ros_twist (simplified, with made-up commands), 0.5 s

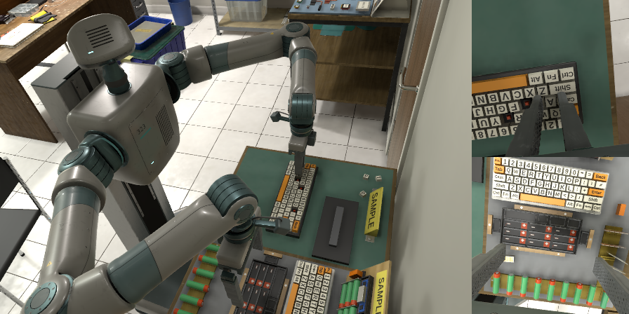R 551 -324 216, 0 0 -100, 4 -100 0, 128. L 532 160 49, -4 0 -100, -4 100 0, 22. Base. Camera 768 -665 972, -35 62 -70, 92 38 -13

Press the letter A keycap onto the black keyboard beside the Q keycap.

right_twist: {linear: {x: 0.000, y: 0.000, z: 0.000}, angular: {x: 0.00, y: 0.00, z: 0.00}}
right_gripper: {position: 0.128}
left_twist: {linear: {x: 0.002, y: 0.000, z: -0.005}, angular: {x: 0.00, y: -0.01, z: 0.00}}
left_gripper: {position: 0.008}
cmd_vel: {linear: {x: 0.000, y: 0.000}, angular: {z: 0.000}}
